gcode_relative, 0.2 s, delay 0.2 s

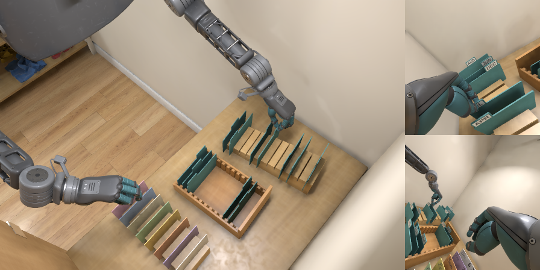R 332 -178 300, 36 35 -86, 61 61 50, 10, tips 15 34 124, 24 59 125, 6 59 126, -10 40 66. L 432 330 147, 6 0 -100, -99 -16 -6, 0, tips 15 -40 124, 24 -53 126, 6 -54 125, -10 -40 62. Base. Camera 693 -222 1063, -40 33 -86, 71 70 -7

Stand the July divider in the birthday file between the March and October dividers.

T1 G91 G1 X0.0 Y0.0 Z0.0 A0.0 B0.0 C0.0 S9.4
T2 G91 G1 X-1.5 Y-17.6 Z38.3 A0.2 B0.2 C-0.2 S0.0
T2 M100 (ring) 0.0 -0.5 -1.5
